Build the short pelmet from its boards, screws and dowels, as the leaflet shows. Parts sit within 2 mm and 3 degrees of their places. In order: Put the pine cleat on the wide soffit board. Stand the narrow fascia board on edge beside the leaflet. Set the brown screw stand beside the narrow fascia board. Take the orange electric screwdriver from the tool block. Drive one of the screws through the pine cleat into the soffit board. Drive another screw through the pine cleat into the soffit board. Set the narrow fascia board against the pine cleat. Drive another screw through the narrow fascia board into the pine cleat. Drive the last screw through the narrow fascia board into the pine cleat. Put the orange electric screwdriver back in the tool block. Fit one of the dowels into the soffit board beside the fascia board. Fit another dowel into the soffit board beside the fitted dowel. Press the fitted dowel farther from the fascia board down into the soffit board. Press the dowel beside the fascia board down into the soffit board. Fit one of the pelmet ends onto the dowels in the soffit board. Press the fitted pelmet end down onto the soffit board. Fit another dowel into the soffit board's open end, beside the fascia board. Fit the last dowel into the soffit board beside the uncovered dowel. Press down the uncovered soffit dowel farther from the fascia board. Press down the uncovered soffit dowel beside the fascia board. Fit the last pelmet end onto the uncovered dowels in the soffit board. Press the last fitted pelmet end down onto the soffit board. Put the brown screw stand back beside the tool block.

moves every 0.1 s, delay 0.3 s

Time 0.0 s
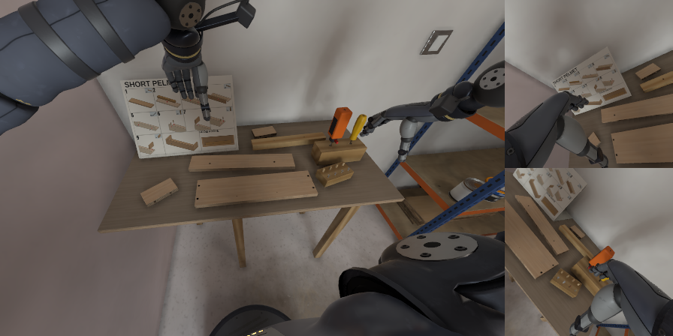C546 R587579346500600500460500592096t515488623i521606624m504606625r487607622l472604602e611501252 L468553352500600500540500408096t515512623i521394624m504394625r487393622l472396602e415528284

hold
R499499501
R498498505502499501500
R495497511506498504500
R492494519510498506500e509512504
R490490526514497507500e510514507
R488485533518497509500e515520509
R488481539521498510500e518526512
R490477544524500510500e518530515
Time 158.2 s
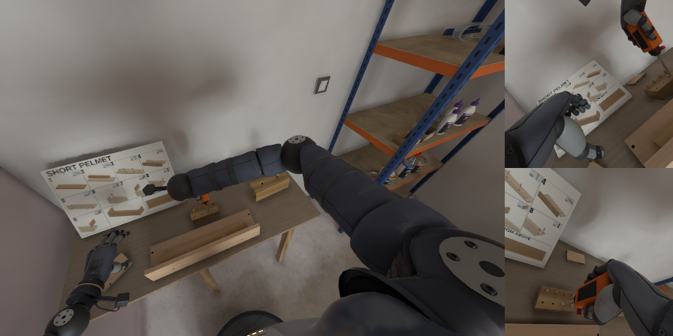C546 R448643352503600508497492600036t504520623i521569625m505573625r488576622l473569609e526578332 L393659308494580560514560421076t515499624i521408625m504408625r487407621l473408608e387607186

hold
R500494500t507532490m499490497
R500489500
R500485500e501490503
R500483500e501489503
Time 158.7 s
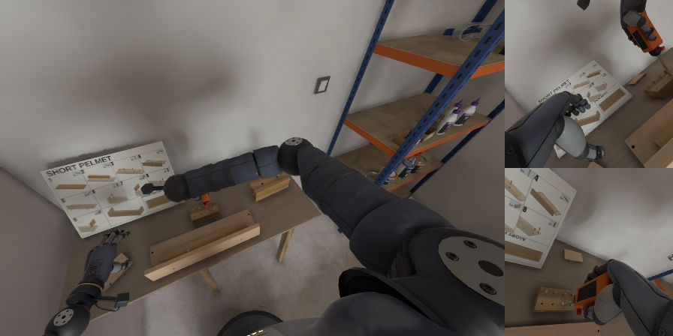C546 R448642352503600508498492600036t504520623i521569625m505573625r488576622l473569609e526578333 L393659308494580560514560421076t515499624i521408625m504408625r487407621l473408608e387607186

R500479500t507533490m500489497e501489503
R501477499e503487504
R501478499
R500481500
R500489500
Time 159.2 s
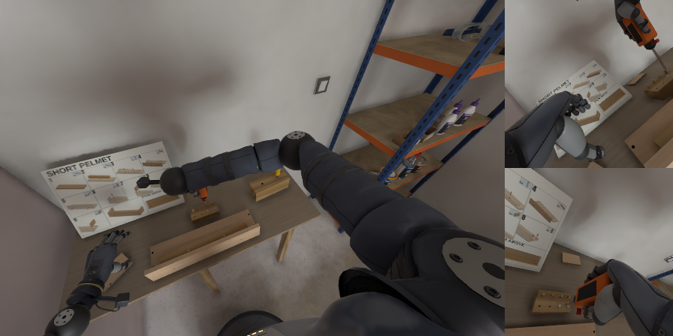C546 R448634352503600508498492600036t505520623i521569625m505573626r488576622l473569609e527572334 L393659308494580560514560421076t515499624i521408625m504408625r487407621l473408608e387608186

hold
hold
R500499499499496500500t506532490
R500500499499492500500
R501500499500488500500
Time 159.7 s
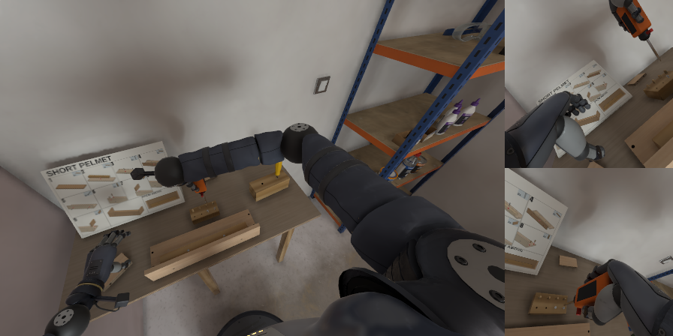C546 R448627353503600508498492600036t505520623i521569625m505573626r488576622l473569609e527570335 L393659308494580560514560421076t515499624i521408625m504408625r487407621l473408608e387607186

R502500500500485500500
R502500500499483500500
R501501499499482500500e517494504
R501501499499482500500
R501500499499482499500
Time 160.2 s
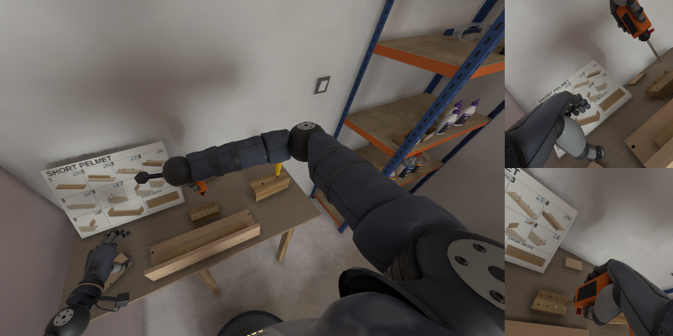C546 R448628352501600508477493597036t505520623i521569625m505573626r488576622l473569609e534569337 L393659308494580560514560421076t515499624i521408625m504408625r487407621l473408608e387607186

R501501499499482499500
R501501499500481500500
R501501499499481500500
R501500499499482500500e514492502
R501500500499483500500
